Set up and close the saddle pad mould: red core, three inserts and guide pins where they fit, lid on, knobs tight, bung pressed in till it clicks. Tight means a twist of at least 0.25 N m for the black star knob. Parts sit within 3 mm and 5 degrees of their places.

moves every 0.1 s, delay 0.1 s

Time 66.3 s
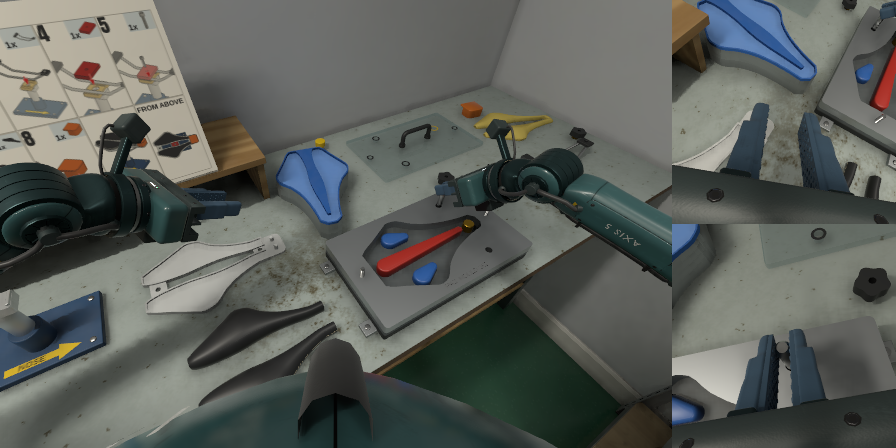C547 R553608376463566565587500549010e613573277 L458583339552558563577500436026e375574258 E500547

R499504500
R499504500
R500505500
R500505500
R500505500
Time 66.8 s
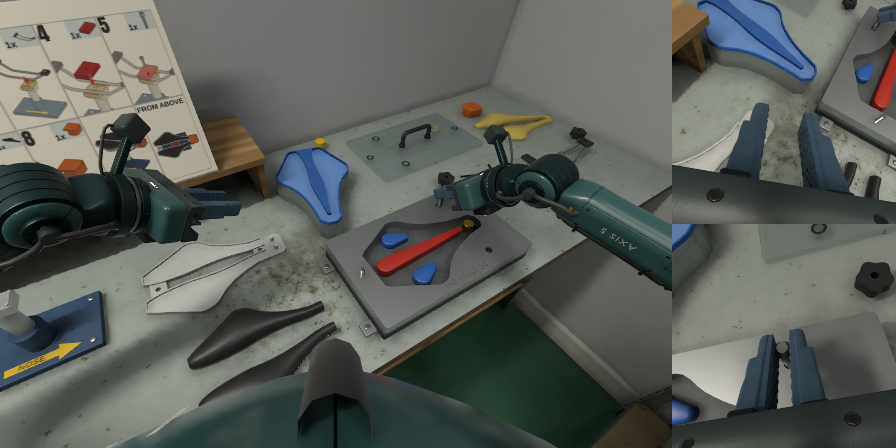C547 R552610376463566565587501549010e613574277 L458583339552558563577500436026e375574258 E500547

R500506500
R500506500
R500506500
R500505500
R500505500
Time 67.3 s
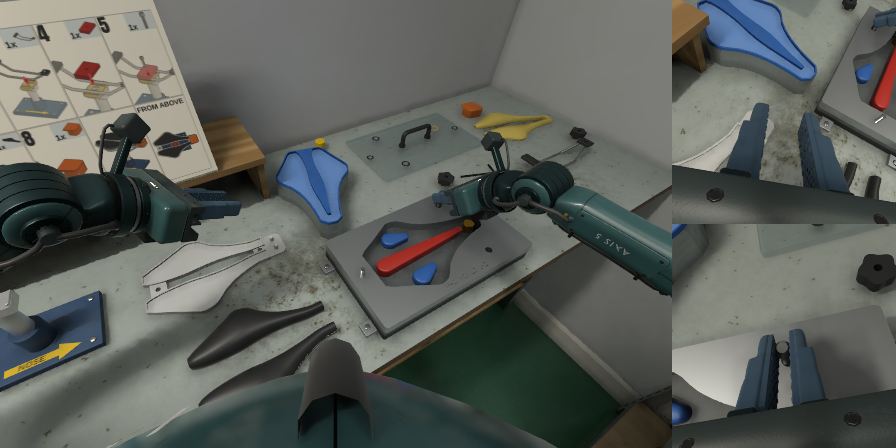C547 R552614376463566565587500549010e612575276 L458583339552558563577500436026e375574258 E500547

R500505500
R500504500
hold
hold
R501502500500500500511
hold
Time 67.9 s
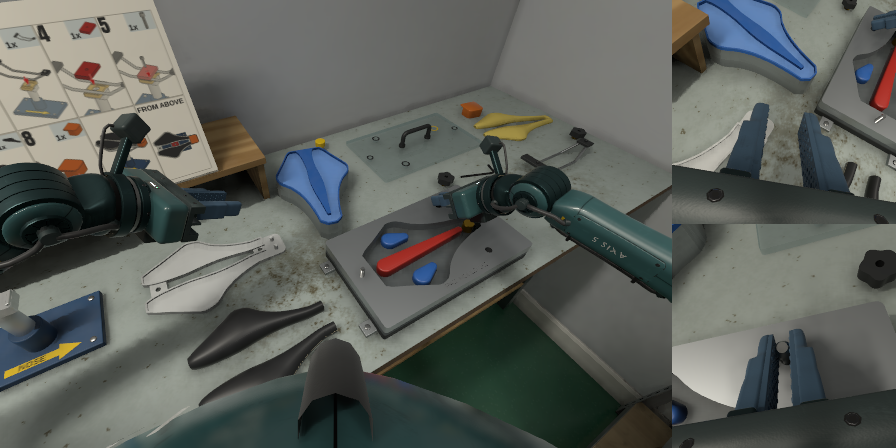C547 R552615376463566565587500549011e612576276 L458583339552557563577500436026e375574258 E500547

R500501500
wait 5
R499500500
hold
hold
hold
R500489500
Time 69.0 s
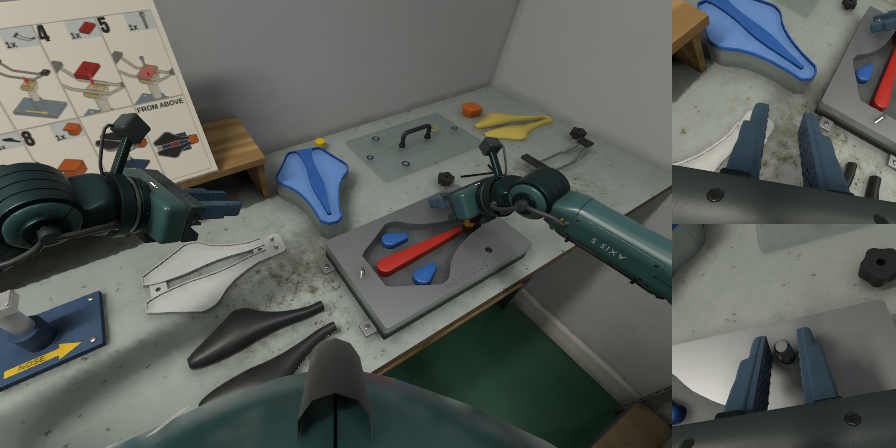C547 R552615376463566565587500549021e612576276 L458583339552558563577500436026e375574258 E500547

R503478500
R516471500500501500500
R531472501501502500516
R548479502502503501500 L500500500
R559488502502504501500
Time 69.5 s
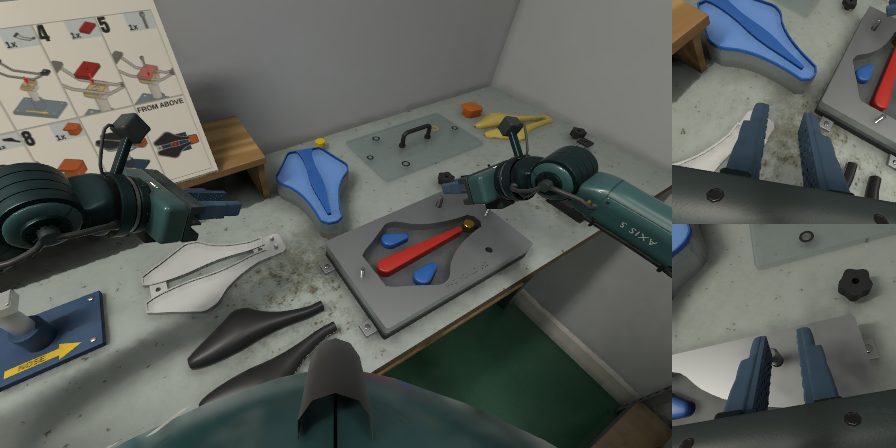C547 R561603376464565566588500548021e618569272 L458583339552557563577500436026e375574258 E500547

R564494502502504501500
R565496503503504501500
R565499503503504501500
R565501502502504501500
R566503502502504501500
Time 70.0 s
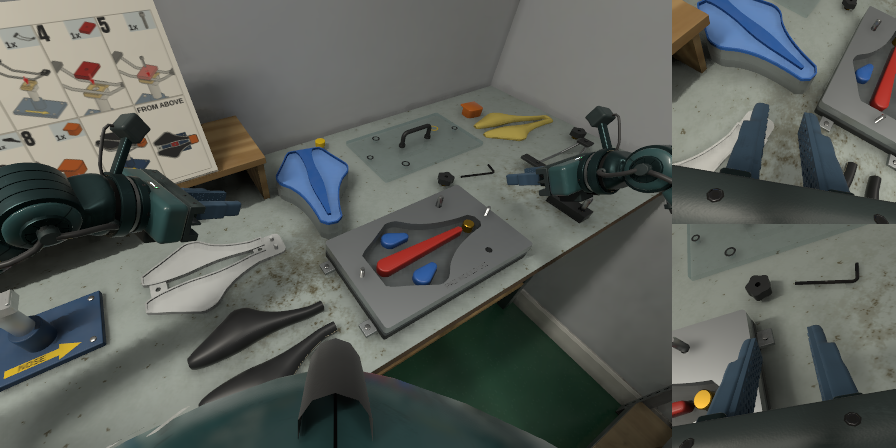C547 R596601377468562572591500541037e625563263 L458583339552557563577500436026e375574258 E500547

R564505502503504501500
R559507503503504501500
R552510502502503500500
R540509502502502500500
R528508502501502500500
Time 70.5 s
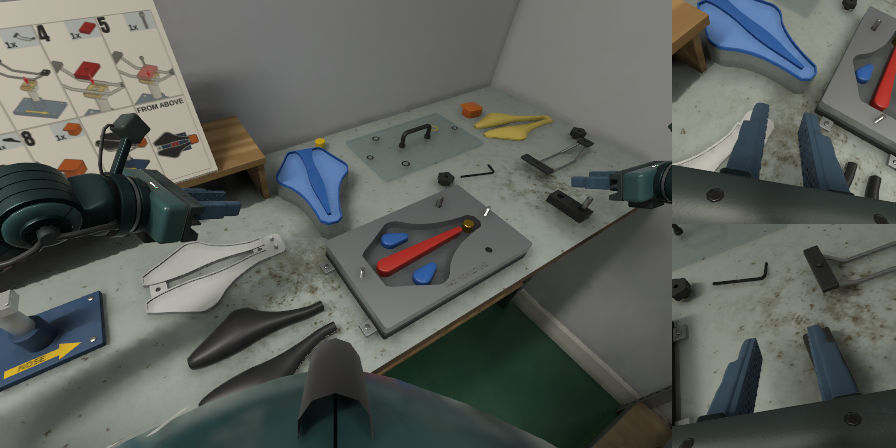C547 R627604378471558576594500535037e623566264 L458583339552558563577500436026e375574258 E500547

R515505501
R505502500
hold
hold
R500504500
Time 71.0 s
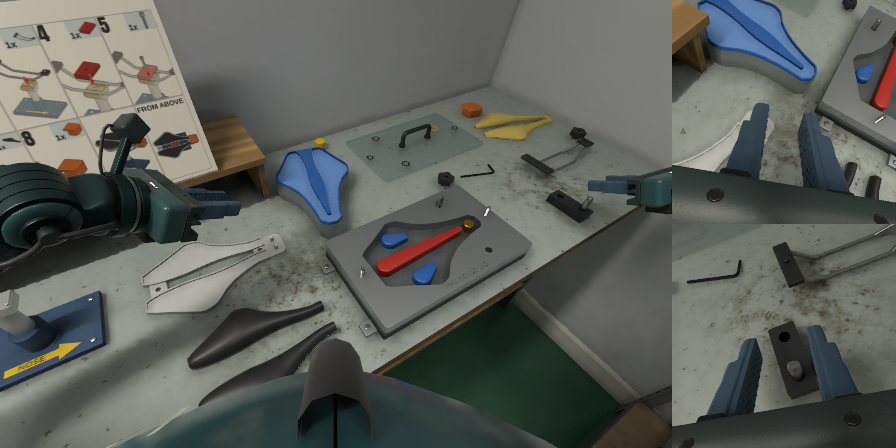C547 R633606378472558577594500534037e622566266 L458583339552558563577500436026e375574258 E500547

R500509500
R500513500
R500516500
R500518500
R500517501
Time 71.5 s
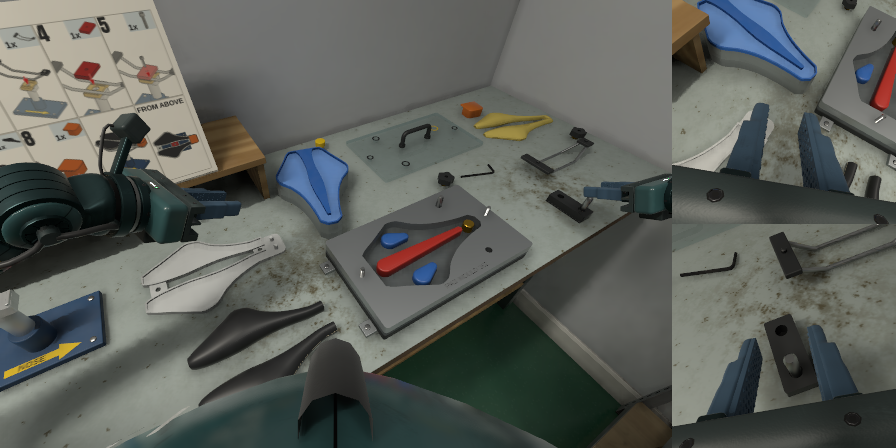C547 R633612378472558577594500534037e621569267 L458583339552558563577500436026e375574258 E500547

R500514501
R500510500
hold
R500501500
R501500500500500500462
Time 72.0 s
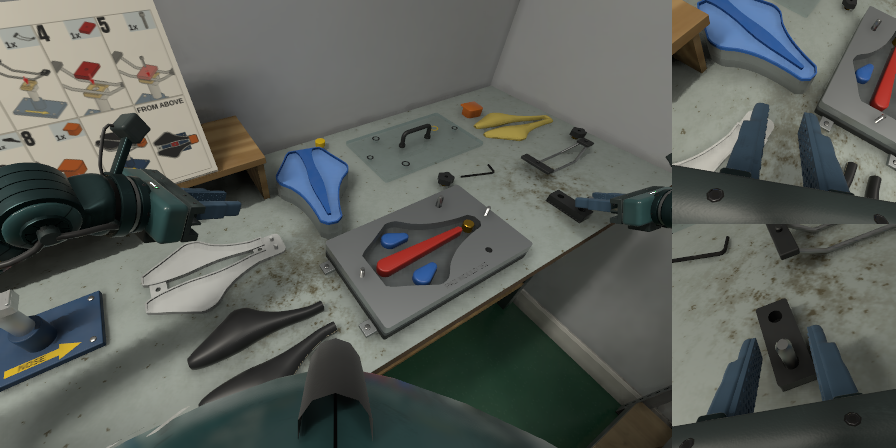C547 R633618378472558577594500534037e619571268 L458583339552558563577500436026e375574258 E500547

hold
R500500500
hold
hold
hold
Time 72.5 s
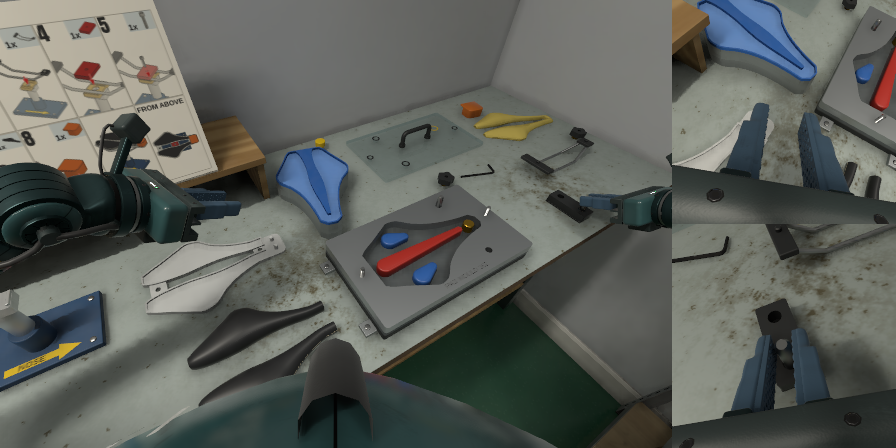C547 R633618378472558577594500534011e619571268 L458583339552558563577500436026e375574258 E500547

hold
hold
R500489500
R499477499
R492465496
R483459492500499500500
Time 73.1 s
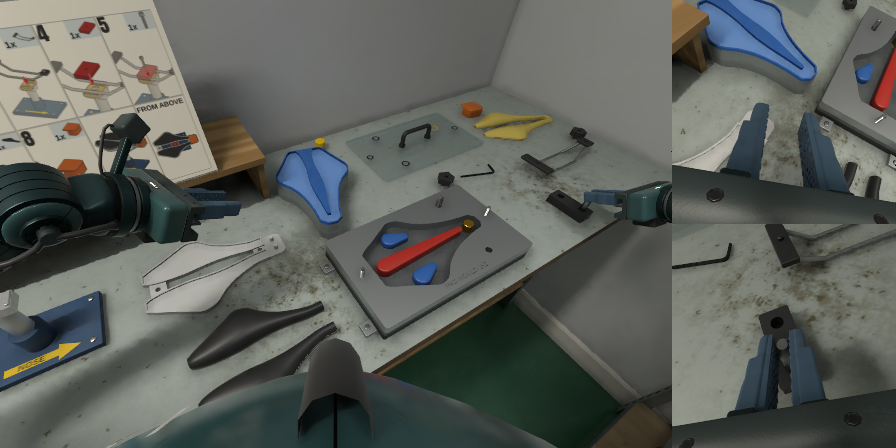C547 R632611378472558577594500534010e622567265 L458583339552558563577500436026e375574258 E500547

R470459485500497500500
R458463478500496500500
R449475473500495501500
R444487471500495501500
R442497471500495501500
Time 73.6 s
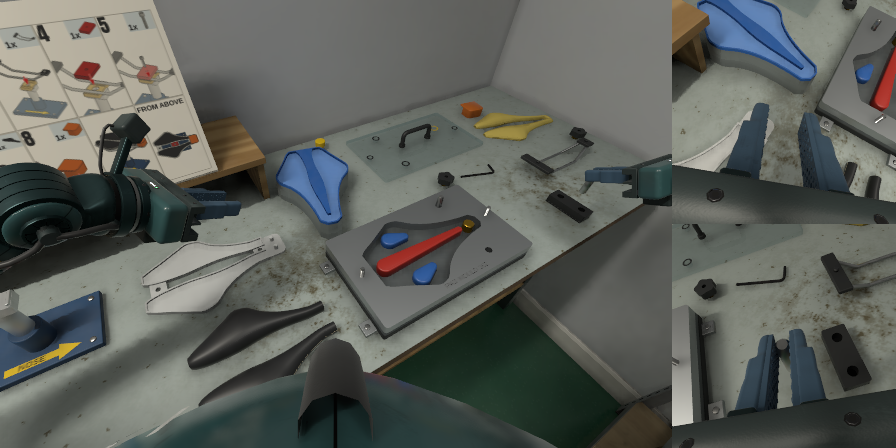C547 R612593368469558575592500539010e631553250 L458583339552557563577500436026e375574258 E500547

R441502471500495501500
R441507470499495501500
R444511471499495500500
R449517474500495500500
R457520479500496501500
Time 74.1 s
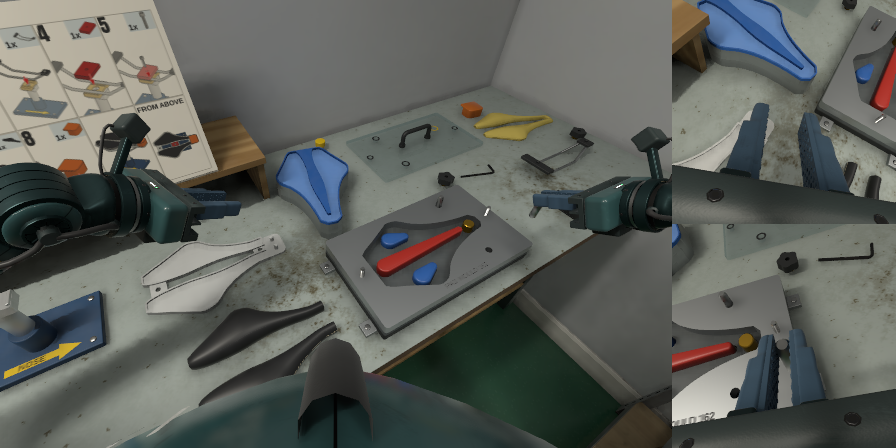C547 R582596352462558572589500546010e632548246 L458583339552558563577500436026e375574258 E500547

R468520484
R479517489500498501500
R490510494
hold
R500500500
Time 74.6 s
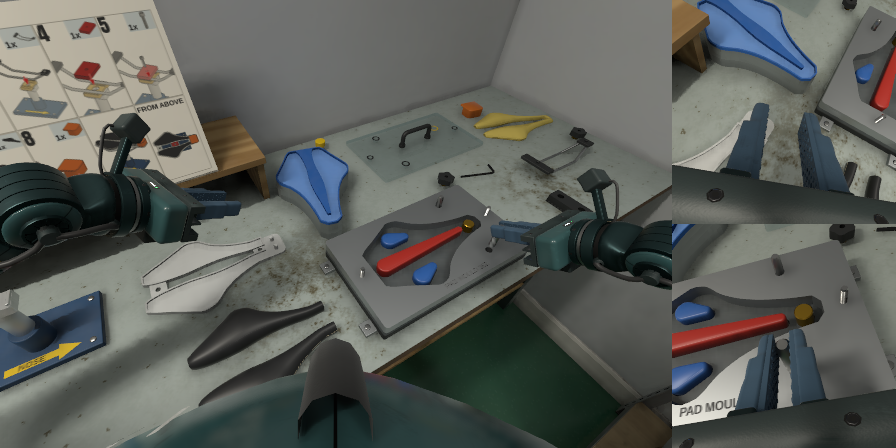C547 R569604346459557571587501550010e631553246 L458583339552558563577500436026e375574258 E500547

hold
hold
R500502501500500499500
R500504501
R501505500501500499500
R501506500
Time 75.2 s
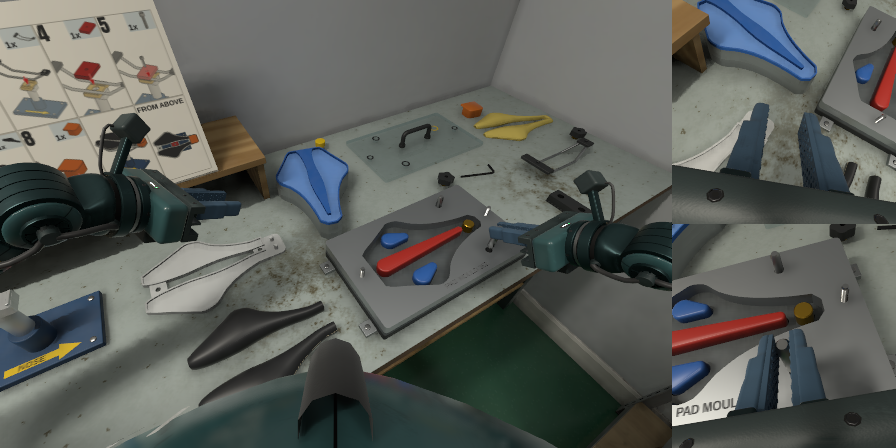C547 R569606346459558571587500550010e631554247 L458583339552558563577500436026e375574258 E500547

R500505500
R500505500
R500504500
R500504500
R500505500
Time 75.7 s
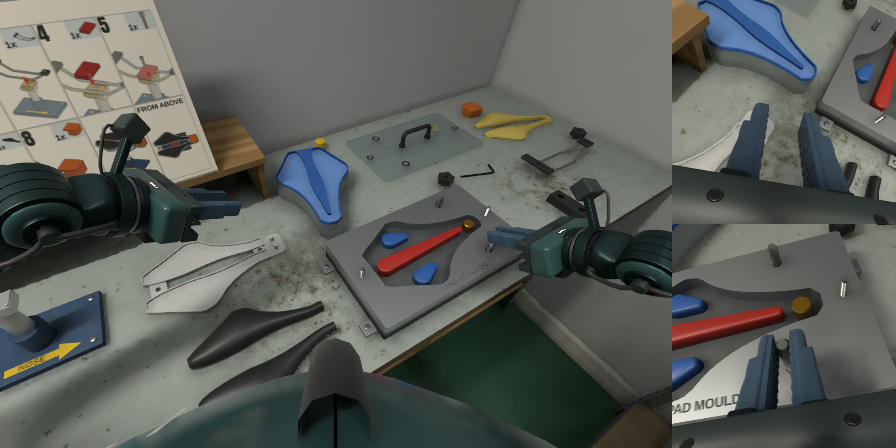C547 R569609346460557571587499550010e631555247 L458583339552558563577500436026e375574258 E500547

R500505500
R500505500e500499502
R500505500
R500505500
R500506500
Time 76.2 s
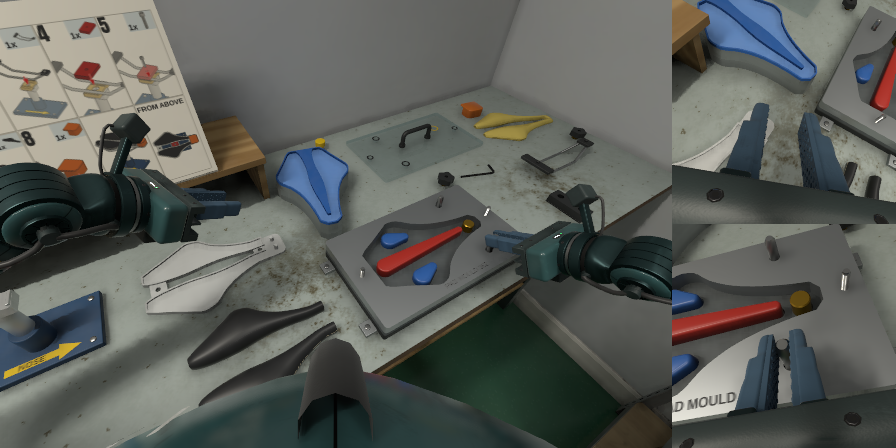C547 R569611346460557571587499550010e631556247 L458583339552558563577500436026e375574258 E500547

R500505500
R500505500
R500505500
R500505500
hold
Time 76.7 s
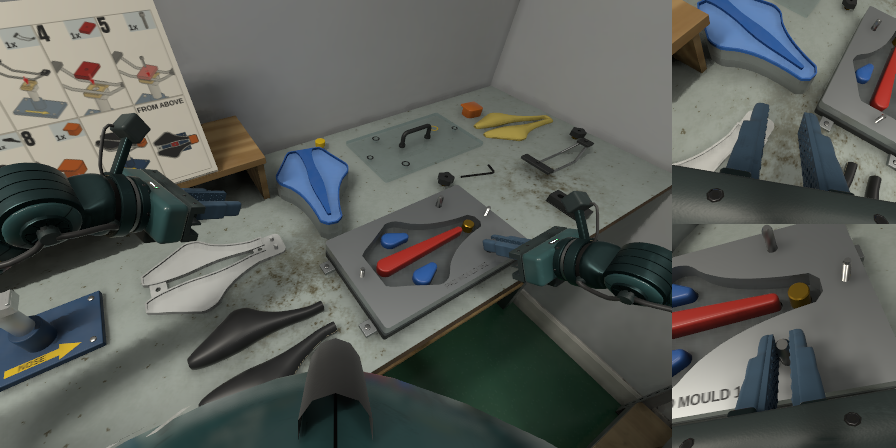C547 R569614346459557571587499550010e630558248 L458583339552558563577500436026e375574258 E500547

hold
R500502500499500500511
hold
hold
hold
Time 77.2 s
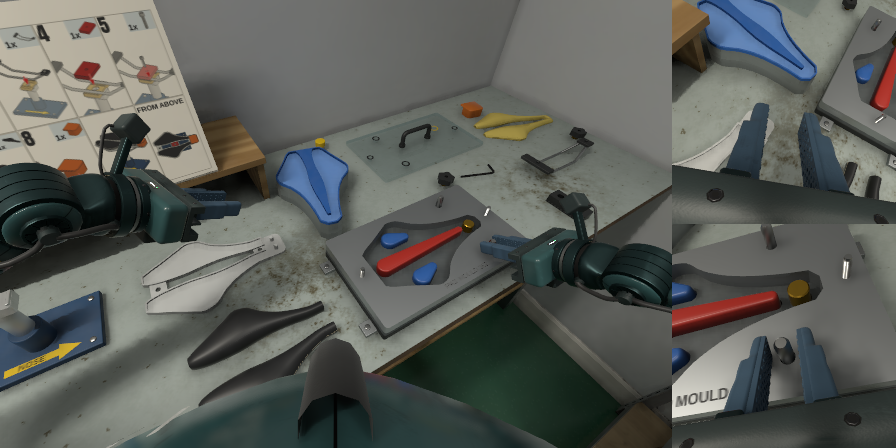C547 R569615346459558571587500550021e630558248 L458583339552558563577500436026e375574258 E500547

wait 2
R500489500
R501476500500501500500
R506464502499506499500
R513457504497511499516
R522454507495519499500
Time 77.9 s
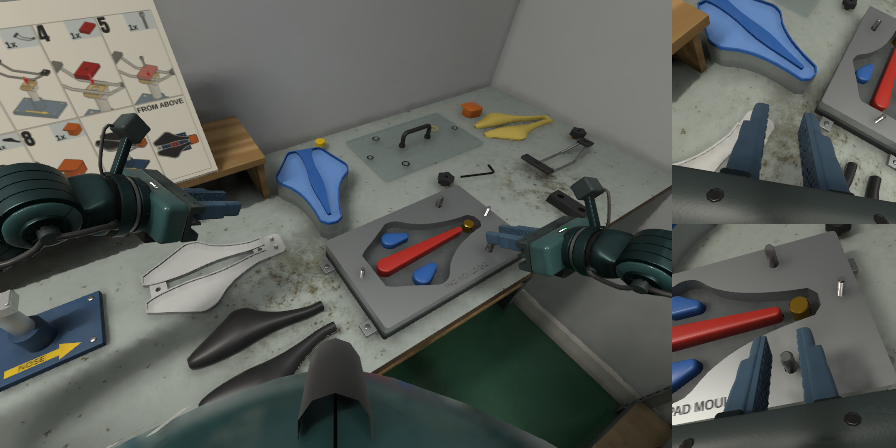C547 R571603347464559573590500545021e632551246 L458583339552558563577500436026e375574258 E500547

R529457508493526498500
R534468509492530498500
R535482509492532499500
R536494509492533500500
R536500509492533501500
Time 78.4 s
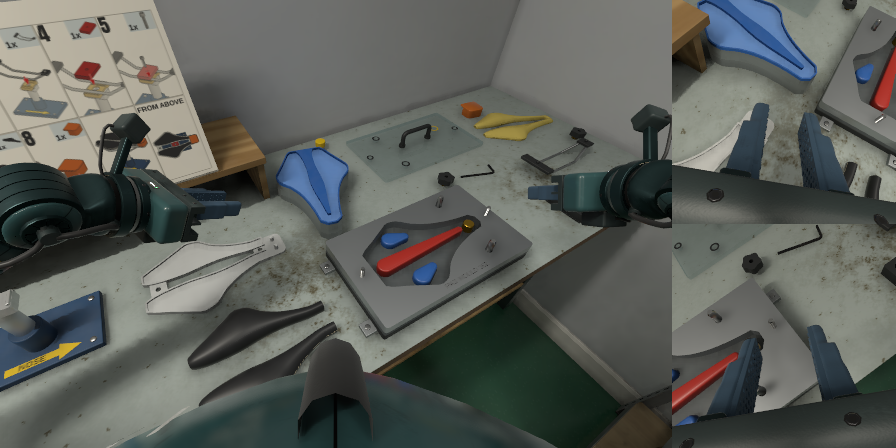C547 R588586351503569573600501495037e630555252 L458583339552558563577500436026e375574258 E500547

R536504508491534502500e488520529
R536507507491534503500
R536510506492535504500
R534513506493535505500
R531517505493532505500
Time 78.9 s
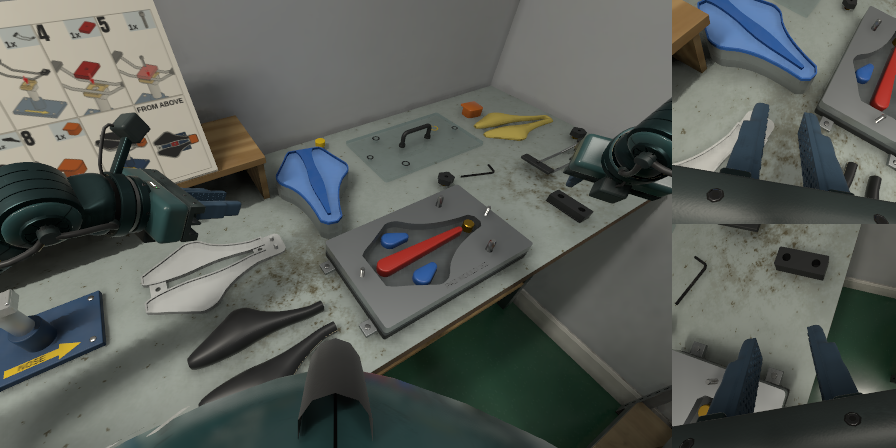C547 R607589354537580547577502436037e623564267 L458583339552558563577500436026e375574258 E500547

R527520504494528505500
R522522503496523504500e490505515
R515520503497517503500e494499511
R508512502499509501500
hold
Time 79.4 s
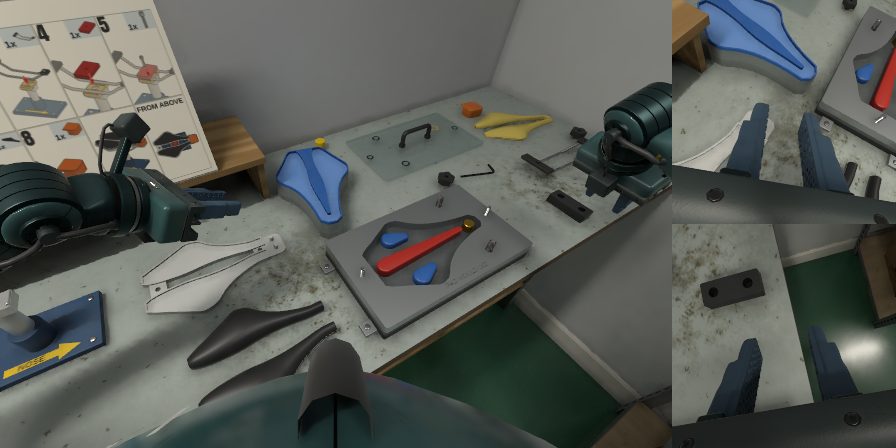C547 R619599356546586522543500410037e618566274 L458583339552558563577500436026e375574258 E500547

R500501499500500500500
hold
hold
B500497504
B501493511
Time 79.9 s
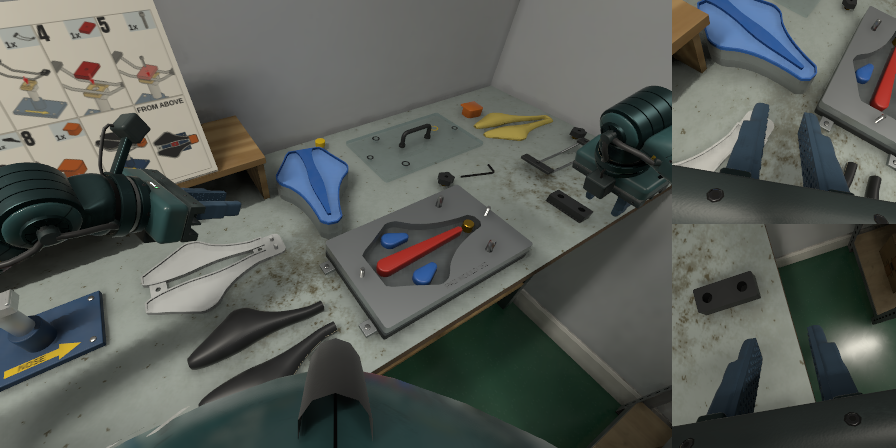C547 R619599356546586522543500410037e618566274 L458583339552557563577500436026e376574258 E500547

B502489519
B503484527
B504480534
B504476541
B505473547
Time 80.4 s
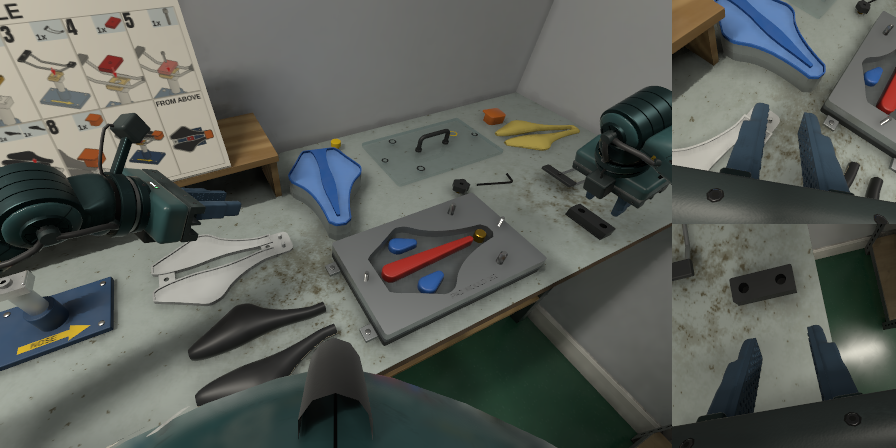C547 R619599356546586522543500410037e618566274 L458583339552557563577500436026e375574258 E500547

B506470552
B506467556
B506465559
B507464562
B508463564
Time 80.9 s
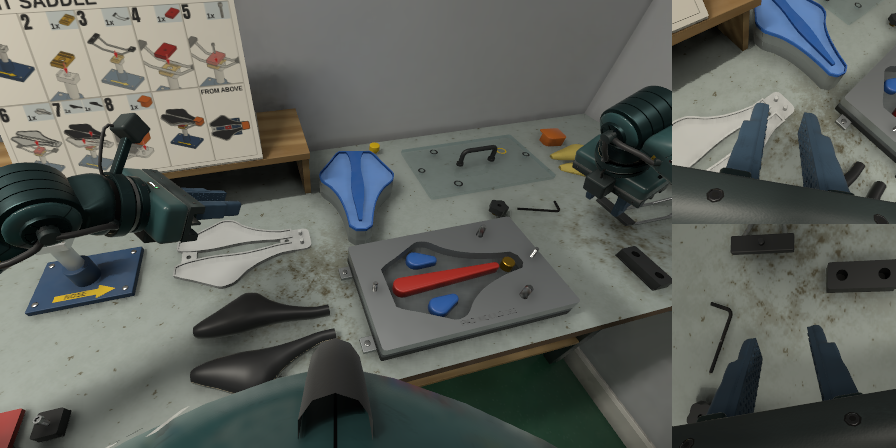C547 R619599356546586522543500410037e618566275 L458583339552557563577500436026e375574258 E500547

B508463565
B508463564
B507464562
B507465559
B506467556
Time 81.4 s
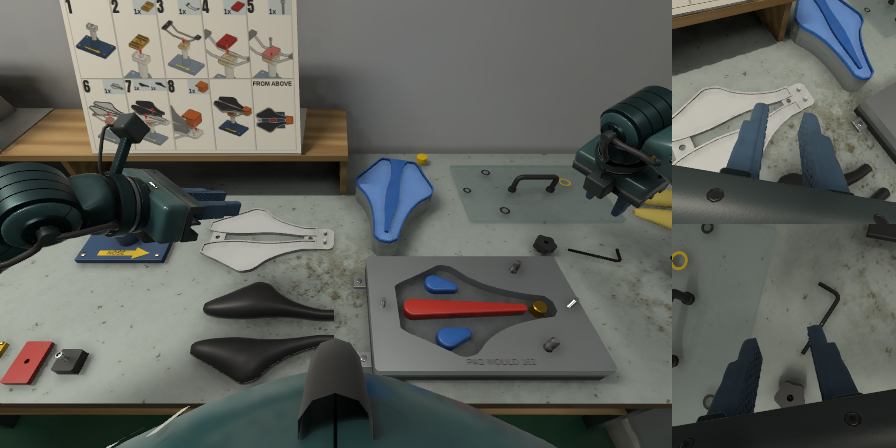C547 R619599356546586522543500410037e618566274 L458583339552557563577500436026e375574258 E500547

B506470552
B505473547
B504476541
B503480534
B503485527
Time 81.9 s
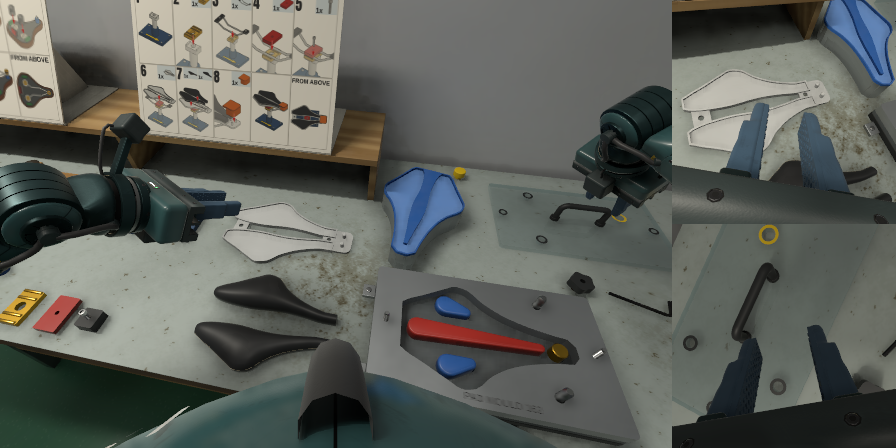C547 R619599356546586522543500410037e618566274 L458583339552558563577500436026e375574258 E500547

B502489519
B501493511
hold
hold
hold
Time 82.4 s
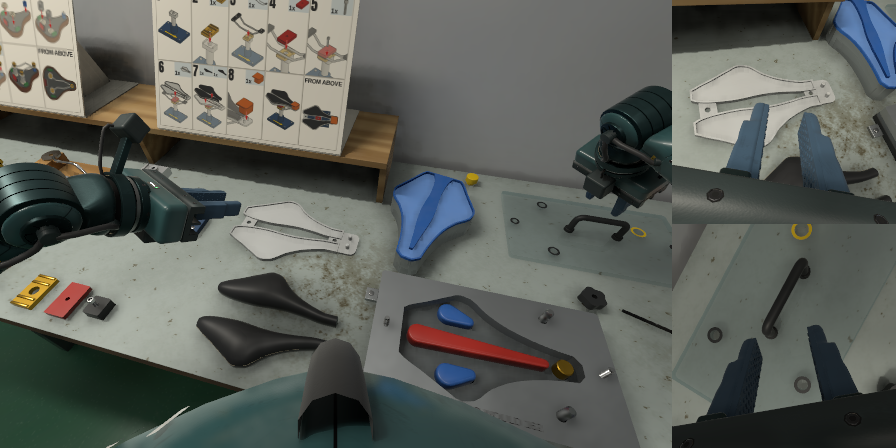C547 R619599356546586522543500410037e618566274 L458583339552558563577500436026e375574258 E500547

hold
hold
R505501502500506502500
R510502504500514504500e495497510
R514503507499522506500e491492518
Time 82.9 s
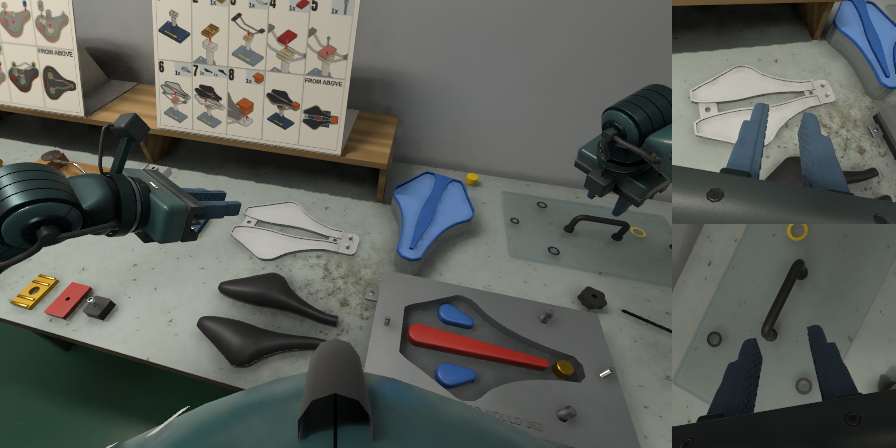C547 R621599357545587517534501406037e617565276 L458583339552558563577500436026e375574258 E500547

R518504508499528507500e489488523
R520503509499530508500e485489526
R520503509499529508500e483487526
R516503507500524507500e485487522
R512502505500518504500e487490517
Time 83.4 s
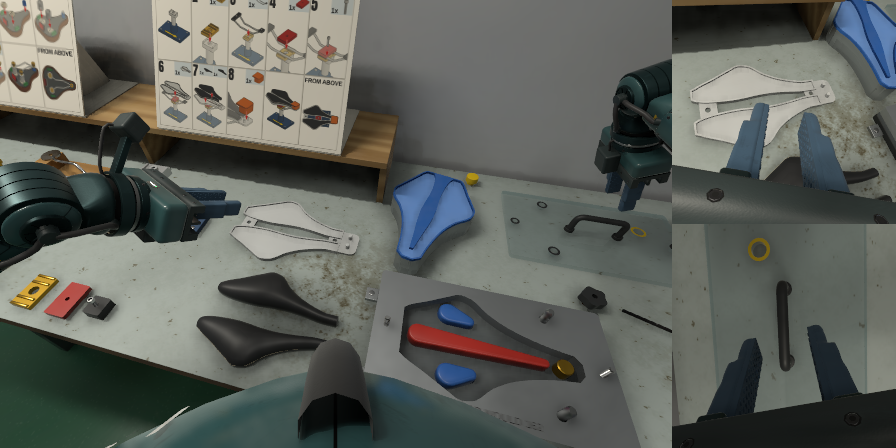C547 R631602361535593494483500401037e609559289 L458583339552558563577500436026e375574258 E500547

R506501503500509502500
hold
hold
hold
R500506500
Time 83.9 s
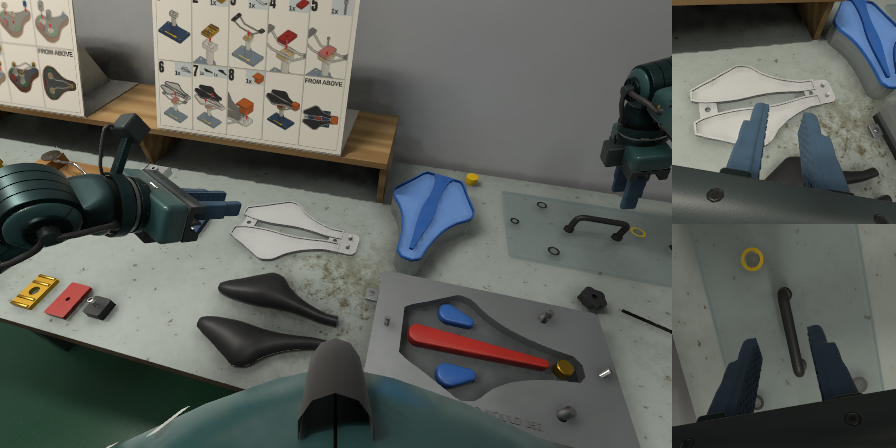C547 R632602362533594492475500403037e607558292 L458583339552558563577500436026e375574258 E500547

R500512499
R501519499500501500500
R501524499
R501526499
R501525498
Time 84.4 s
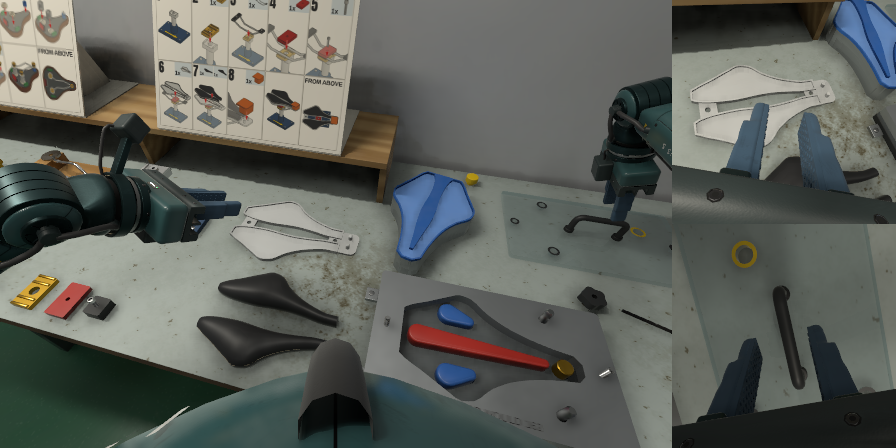C547 R633612361533594491475500403037e606561291 L458583339552558563577500436026e375574258 E500547

R501521498
R501515499
R500508500
hold
hold
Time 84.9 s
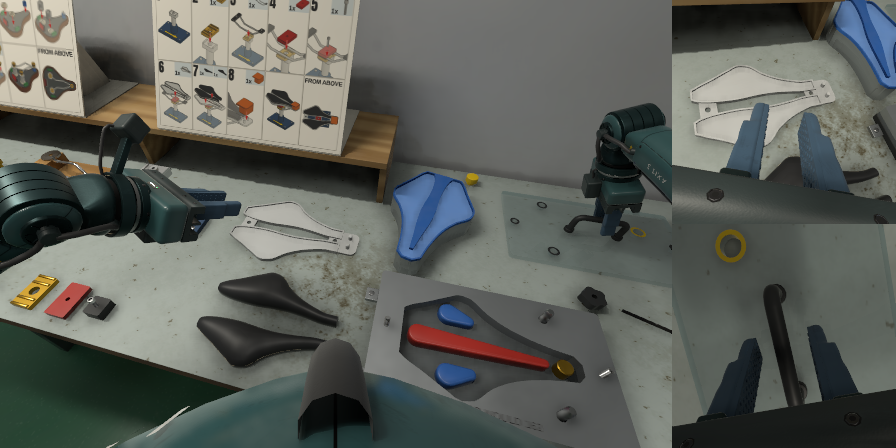C547 R633619361533594491475500403037e606564291 L458583339552558563577500436026e375574258 E500547

R500500500500500500462
hold
hold
hold
hold
hold
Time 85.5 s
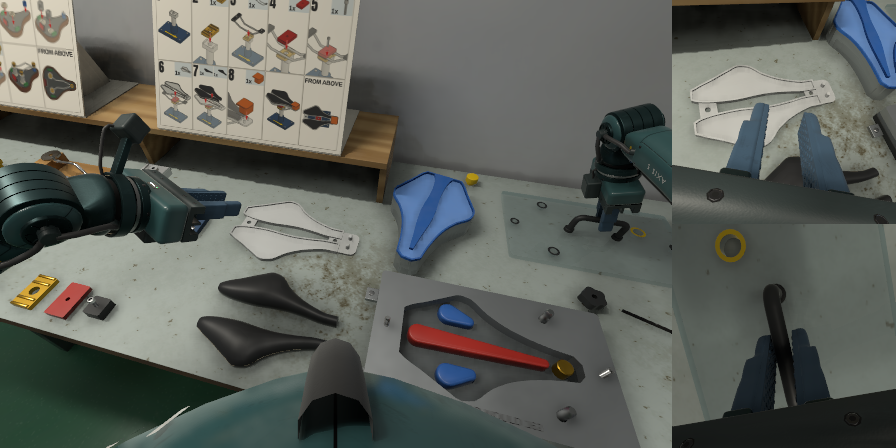C547 R633619361533594491475500403012e606564291 L458583339552558563577500436026e375574258 E500547

hold
hold
R499489500500499500500
R497478499500497500500
R488466497500491500500
R476458493500483500500
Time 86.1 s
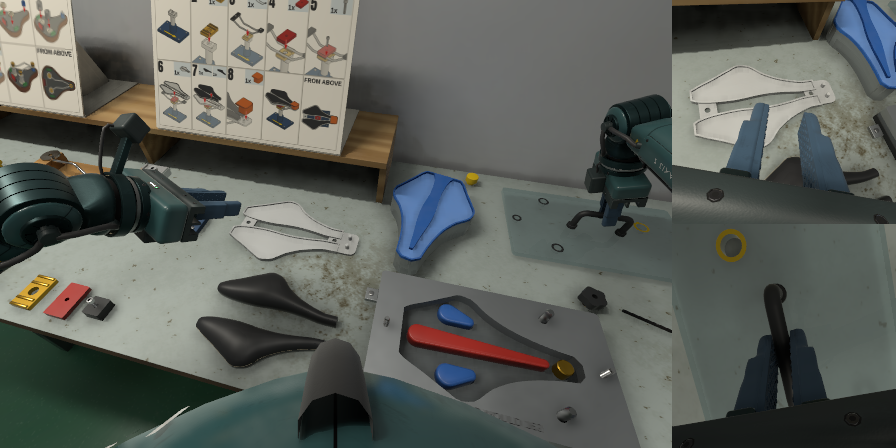C547 R631612360533594493481499402011e608562288 L458583339552558563577500436026e375574258 E500547

R465456490501475500500
R458457487501469500500
R452463485500465500500
R447467484500463500500
R444475483500461500500
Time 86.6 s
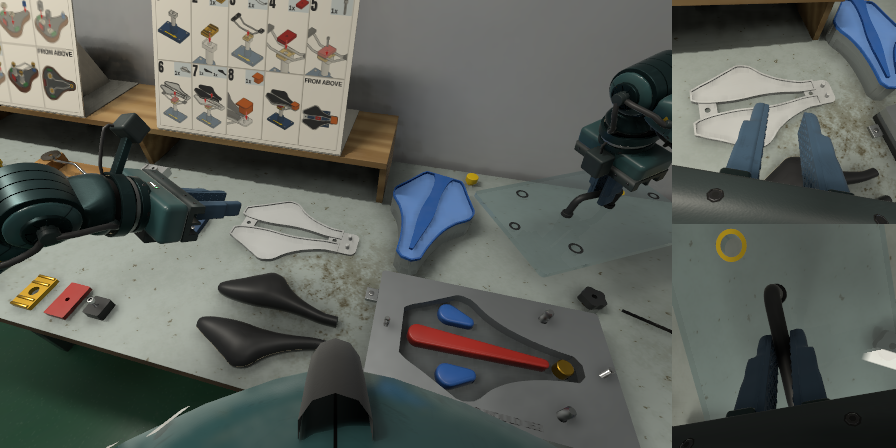C547 R608592353531594513539500408011e618559278 L458583339552558563577500436026e375574258 E500547

R442481482500459500500
R440488482500458500500
R439492481500458500500
R438495480500457500500
R438496480500457501500
